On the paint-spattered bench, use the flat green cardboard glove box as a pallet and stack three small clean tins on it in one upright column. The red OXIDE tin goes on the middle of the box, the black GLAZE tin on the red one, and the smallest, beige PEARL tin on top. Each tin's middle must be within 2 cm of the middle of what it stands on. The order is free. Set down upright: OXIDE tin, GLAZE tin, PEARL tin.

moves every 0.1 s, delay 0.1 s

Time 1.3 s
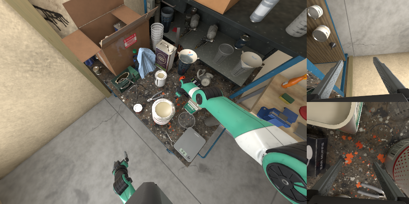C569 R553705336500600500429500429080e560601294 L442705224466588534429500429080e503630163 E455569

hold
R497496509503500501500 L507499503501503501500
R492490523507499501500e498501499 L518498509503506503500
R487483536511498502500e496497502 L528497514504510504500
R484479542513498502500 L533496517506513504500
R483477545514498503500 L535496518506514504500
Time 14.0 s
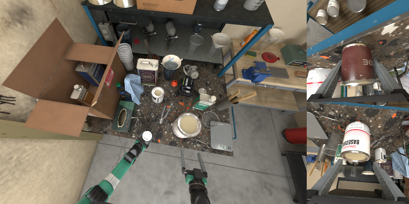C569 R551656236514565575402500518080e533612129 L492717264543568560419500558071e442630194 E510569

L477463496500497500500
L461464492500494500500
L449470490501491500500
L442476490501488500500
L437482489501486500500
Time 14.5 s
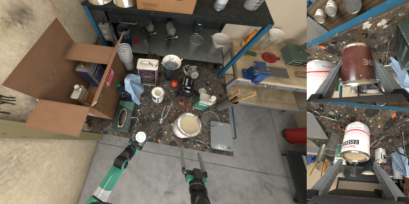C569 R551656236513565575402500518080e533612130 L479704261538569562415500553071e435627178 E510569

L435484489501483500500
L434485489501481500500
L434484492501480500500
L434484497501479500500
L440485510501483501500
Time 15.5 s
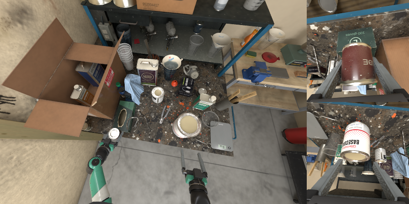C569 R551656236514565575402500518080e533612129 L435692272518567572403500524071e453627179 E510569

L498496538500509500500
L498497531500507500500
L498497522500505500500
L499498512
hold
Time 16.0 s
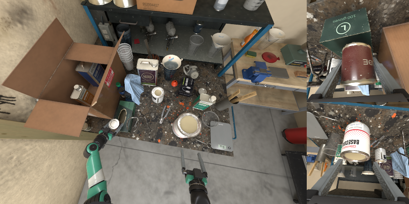C569 R551656236514565575402500518080e533612129 L434691284525568570406500533071e445629190 E510569

hold
hold
L505499513
L510499526500501500500
L513499538
L514499540
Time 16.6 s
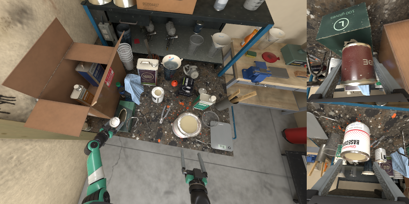C569 R551656236514565575402500518080e533612129 L436691289525568569406500534071e443630195 E510569

L513500537500500500500
L512502533500499500500
L508507523
L504511514
L501513506
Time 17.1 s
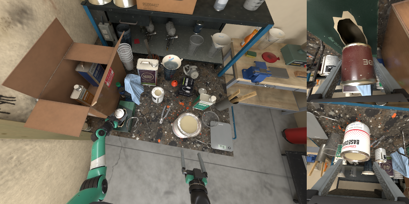C569 R551656236514564575402500518080e533612129 L441693303525568569406500533071e440629206 E510569

L500511502
hold
L500503500
hold
hold
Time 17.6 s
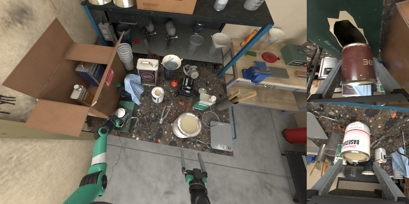C569 R551656236514565575402500518080e533612129 L442696304525568569406500533071e439628208 E510569

hold
L500500500500500500510
hold
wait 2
L499500497
L496500486
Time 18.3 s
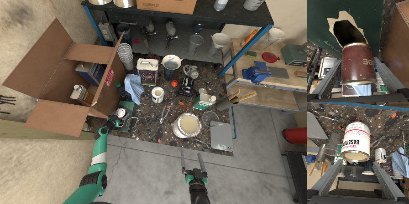C569 R551656236514565575402500518080e533612129 L442696304525568570406500533080e439628208 E510569

L491500472
L486500457
L483499447
L485493442500498500500
L491486440501495500500
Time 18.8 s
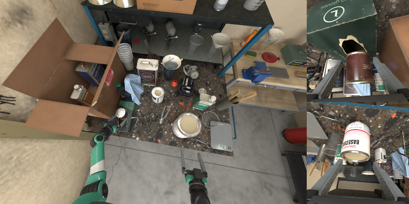C569 R551656236514565575402500518080e533612130 L437696290525568569406500533080e444630193 E510569

L499478442502492500500
L505471444502489499500
L511466447503488499500
L516463450503489499500
L527463458503496500500
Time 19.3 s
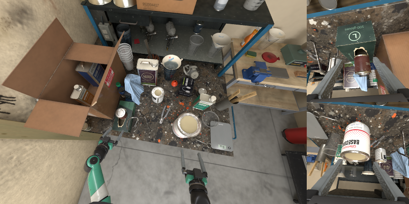C569 R552656236514565575402500518080e533612129 L437687268517566573403500522080e456626174 E510569

L538463469503503499500
L549468486503512499500
L557474499503518499500
L562479511503521499500
L565480517503522499500
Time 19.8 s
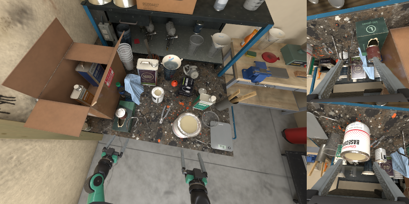C569 R551656236514565575402500518080e533612130 L452673256521564574404500527080e455617154 E510569

L566481520502520498500
L566482521502518498500
L563484520502516498500
L558486518501513499500
L551487516501511499500
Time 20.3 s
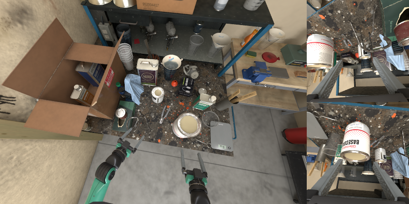C569 R551656236514565575402500518080e533612129 L481665264543561567416500554080e431624169 E510569

L544488514501508499500
L535490511501507499500
L527493509
L517496506500503499500
L509498503
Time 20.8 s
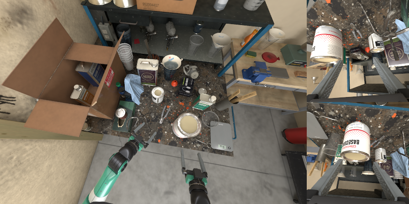C569 R552656236514564575402500518080e533612129 L496661269550560563422500563080e433627179 E510569

hold
hold
hold
hold
B504501497
B510502492
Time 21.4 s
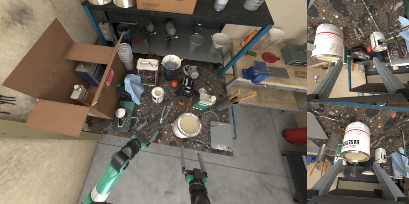C569 R551656236514565575402500518080e533612130 L499660270551560562423500564080e434628181 E510569

B518503486
B526504480
B533505475
B540507469
B547508464
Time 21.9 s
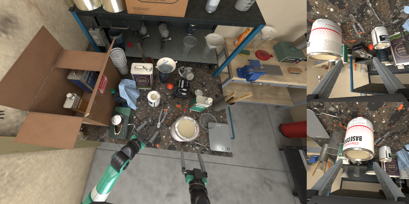C569 R551656236514564575402500518080e534612128 L499660270551560562423500563080e434628178 E510569

B553508460
B558508456
B562509452
B566510449
B569510447
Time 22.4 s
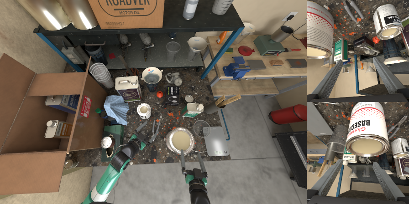C569 R551656236514564575402500518080e534612127 L499660270551560562423500563080e434628177 E510569

B572510445
B573510443
B574510442
B574510443
B574510444
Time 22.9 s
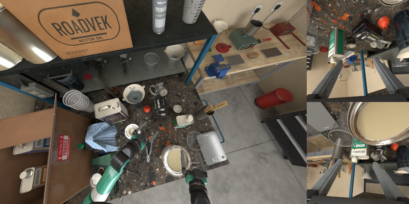C569 R551656236514565575402500518080e534612126 L499660270551560562423500563080e434628176 E510569

B573510445
B570510446
B566510448
B562509451
B558509455
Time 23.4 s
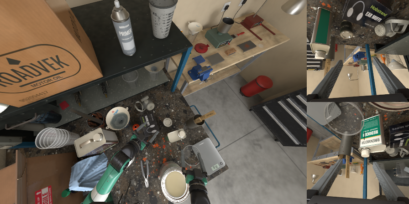C569 R551656236514564575402500518080e534612127 L499660270551560562423500563080e434628177 E510569

B553508460
B547507464
B540506469
B533506474
B526505480
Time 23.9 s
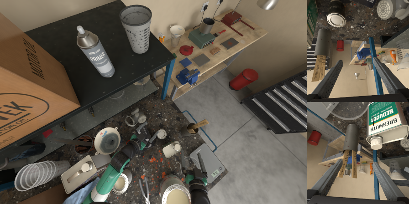C569 R551656236514564575402500518080e534612128 L499660270551560562423500564080e434628179 E510569

B519504485
B512502491
hold
hold
L500500499
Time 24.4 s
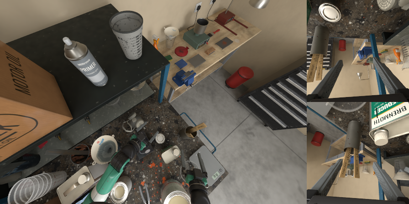C569 R551656236514565575402500518080e533612129 L499660270551560562423500564080e434628181 E510569

hold
hold
L501512492498504502500
L501525483496507503500
L502540473494511505500
L502548467493513507500
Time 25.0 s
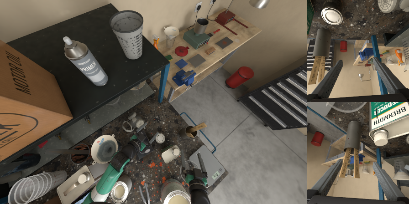C569 R551656236514565575402500518080e533612129 L499664268552561559425500566080e434628180 E510569

L503551465493515508500
L504549466493514508500
L504544470494513507500
L505538474495511506500
L504531479496510505500
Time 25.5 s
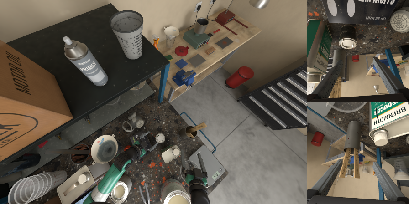C569 R551656236514565575402500518080e533612129 L500684254555572542439500579080e432627179 E510569

L504524483496508504500
L502515489
hold
hold
hold
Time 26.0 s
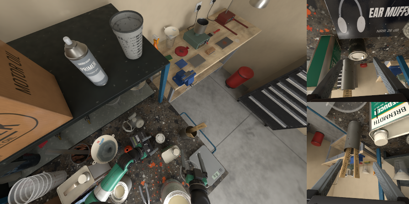C569 R551656236514565575402500518080e533612129 L501693248555576533447501585080e432628181 E510569

hold
L508510505500500501500
L516522510
L523532514499500502500
L525537516499500502500
L526536516499500502500
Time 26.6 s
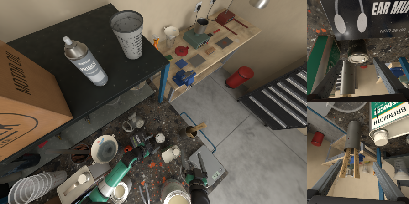C569 R552656236514565575402500518080e533612129 L507701251554577533447500585080e438629189 E510569

L525534515499500502500
L522529514
L519525512
L515519509
L511513507
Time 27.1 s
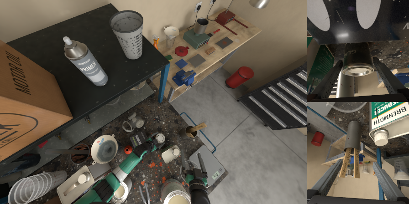C569 R552656236514564575402500518080e533612129 L516713257553579532447500585080e448629201 E510569

L506507504
hold
hold
hold
L500501500500500500460
L500500500500500500460
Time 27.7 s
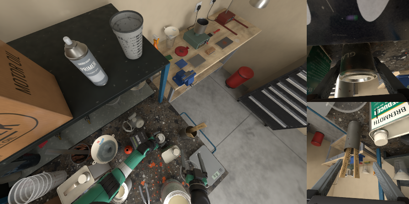C569 R551656236514565575402500518080e533612129 L519716258553579532447500585080e453628205 E510569

L500500500500500500460
L500500500500500500460
L500498500500500500490
L501487500500500500490
L501474501500500499490
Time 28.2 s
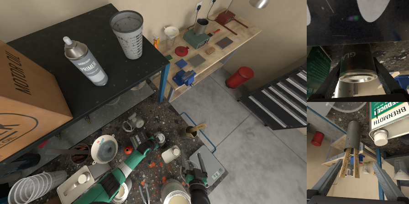C569 R551656236514565575402500518080e533612129 L519717258552579532447500585071e453628205 E510569

L501458504501498498500
L501449508502495497500
L501441515503491496500
L502439521505487494500
L502442525506485493500
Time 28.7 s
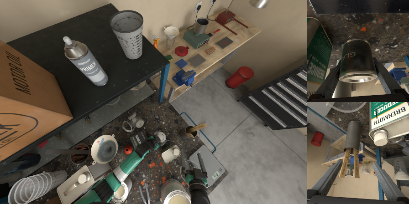C569 R551656236513565575402500518080e533612130 L519700260553577536444500583071e446629199 E510569

L502447525506484492500
L502453523506486493500
L502458520506488494500
L501466516505490495500
L501473513504492496500
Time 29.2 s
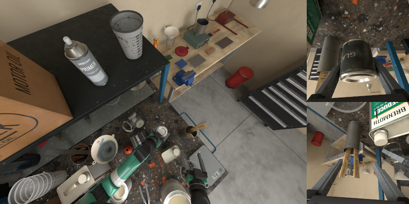C569 R551656236514565575402500518080e533612129 L520677271550568554427500568071e444630196 E510569

L501483509
L501492504501497499500
L500497501
L500499500
hold
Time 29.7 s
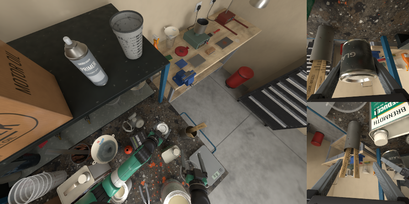C569 R551656236514565575402500518080e533612129 L520672273548565559423501563071e445630197 E510569

hold
R500498500 L500497500
R500491500e500491500 L500490500e500491500
R500482500e500482500 L500481500e500482500
R500474500e500474500 L500473500e500474500
R500471500e500472500 L500471500e500472500
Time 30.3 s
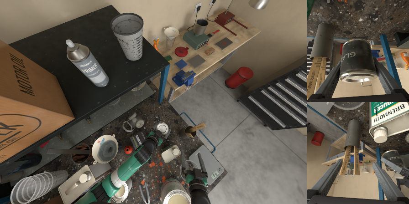C569 R551656236514564575402500518080e533613129 L520671274548565559423501563071e445631197 E510569

R500473500e500473500 L500473500e500472500
R500481500e500478500 L500480500e500478500
hold
hold
hold
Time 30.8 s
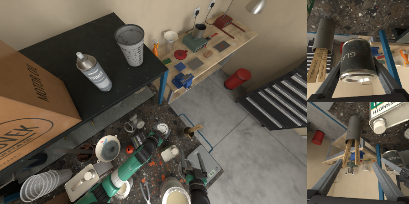C569 R551657236514565575402500518080e533612129 L520672274548565559423501563071e445630197 E510569

hold
B498500502
B494500506
B487499514
B480498522
B472497531
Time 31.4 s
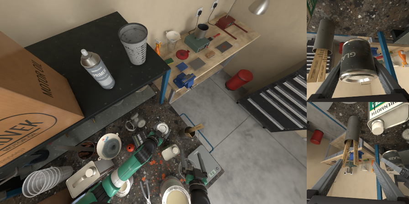C569 R551657236514565575402500518080e533612130 L520672274549565559423501563071e445630198 E510569

B465497538
B459497545
B453496552
B447494558
B442493564
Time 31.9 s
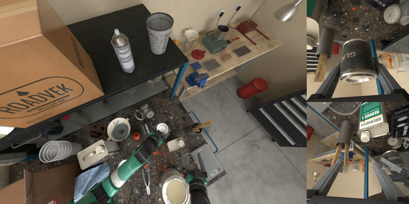C569 R551657236514565575402500518080e532612131 L520672274549565559423501563071e445630200 E510569

B438493568
B434493573
B431492577
B428491580
B426490581
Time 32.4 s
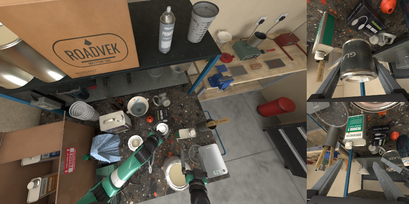C569 R551657236514565575402500518080e532612132 L520672274549565558423501563071e446630202 E510569

B425490582
B425490583
B425491583
B426491582
B428491580
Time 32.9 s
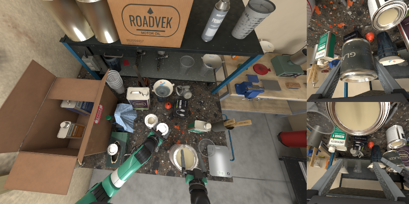C569 R551657236514565575402500518080e532612132 L520672274549565558423501563071e446630202 E510569

B431491577
B434492573
B438493568
B443494563
B448494558
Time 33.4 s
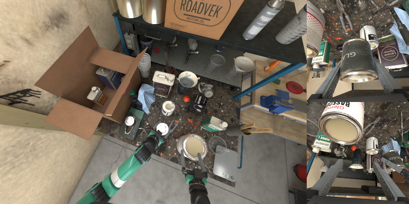C569 R551657236514565575402500518080e532612132 L520672273549565558423501563071e445630201 E510569

B453495552
B459496545
B465497538
B472498531
B480499523
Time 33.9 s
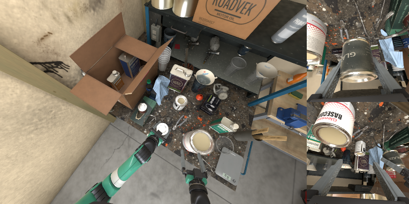C569 R551656236514565575402500518080e533612131 L520672273549565559423501563071e445630199 E510569

B487499515
hold
hold
hold
hold
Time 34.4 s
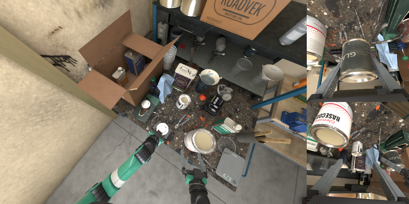C569 R551656236514564575402500518080e533612129 L520672274548565559423501563071e445630197 E510569

hold
L492500510499498501500
L484500522499496501500
L475501534498495501500
L470502540498494502500
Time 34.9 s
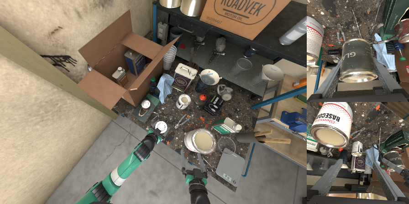C569 R551656236514565575402500518080e533612129 L516672279546566559421501561071e446630198 E510569

L465502545497494502500
L463502548497493503500
L462503550497493503500
L463504550497493503500
L466506549496492503500
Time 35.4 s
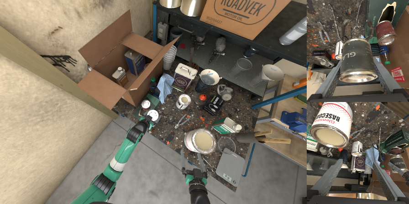C569 R551656236514565575402500518080e533612129 L501674299539570560415501553071e450628208 E510569

L470508549496492503500
L476510546495492503500
L480511543495492503500
L484512538495492503500
L487513534496493503500
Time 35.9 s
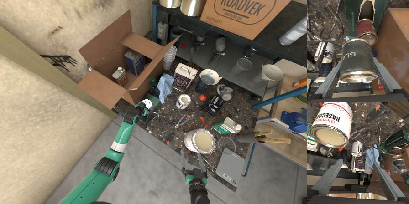C569 R551656236514564575402500518080e533612129 L491678317530575559411501545071e452624222 E510569

L490515526497494502500
L493518518497496502500
L496519509
L499517504498499501500
L500514501
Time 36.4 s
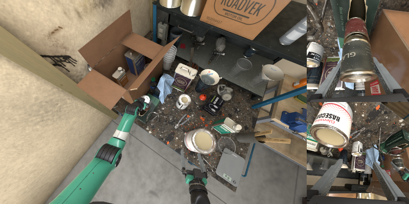C569 R551656236514565575402500518080e533612129 L488686326524578557408501538071e456616236 E510569

L501510500
hold
hold
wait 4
L500499501
hold
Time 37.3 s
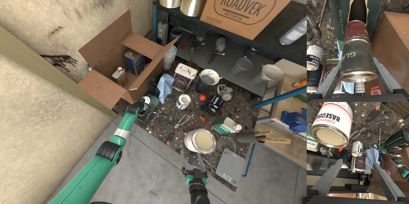C569 R551656236514565575402500518080e533612129 L488688326524579557408501538071e456615238 E510569

hold
hold
L500500500500500500510
hold
hold
hold
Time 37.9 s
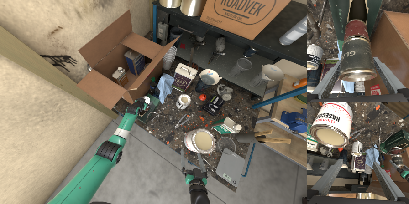C569 R551657236514565575402500518080e533612129 L488688326524579557408501538080e456615238 E510569

L499500498
L496492490502500499500
L492483479504500498500
L487474464507500497500
L481470455509499496500
L472474451510497496500
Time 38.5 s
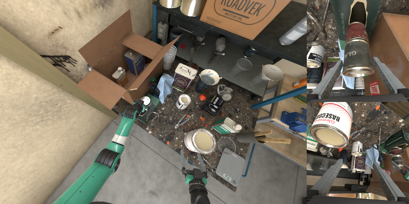C569 R551657236514565575402500518080e533612129 L485682319526575561408501538080e451625221 E510569

L463482452510495496500
L453494459508491497500
L445503465505488498500
L439511471503484499500
L436514474502482500500
